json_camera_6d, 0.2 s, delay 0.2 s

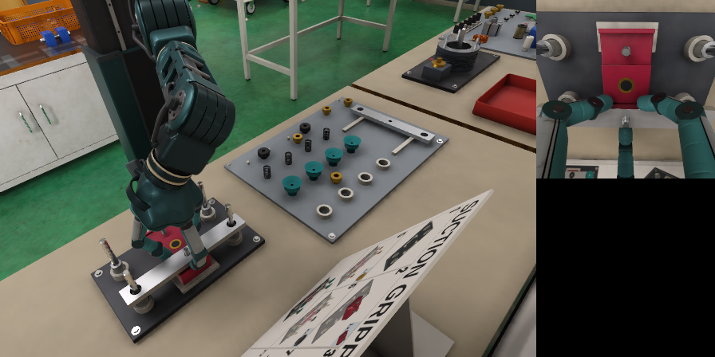R -136 115 554, 6 77 64, 97 -19 14, 38, tips 0 -27 151, 22 12 150, -26 15 152. Base. Camera 1350, -6 -75 -66
{"arm": {"position": [-0.136, 0.115, 0.554], "rotation": [-0.232, -0.613, 0.755, 0.971, -0.190, 0.144], "gripper": 0.038, "thumb": [0.000, -0.027, 0.151], "index": [0.022, 0.012, 0.150], "middle": [-0.026, 0.015, 0.152]}, "base": [0.000, 0.000, 0.000]}

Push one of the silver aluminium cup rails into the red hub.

{"arm": {"position": [-0.135, 0.116, 0.554], "rotation": [-0.232, -0.613, 0.756, 0.971, -0.190, 0.144], "gripper": 0.057, "thumb": [0.000, -0.037, 0.152], "index": [0.034, 0.019, 0.153], "middle": [-0.030, 0.018, 0.152]}, "base": [0.000, 0.000, 0.000]}
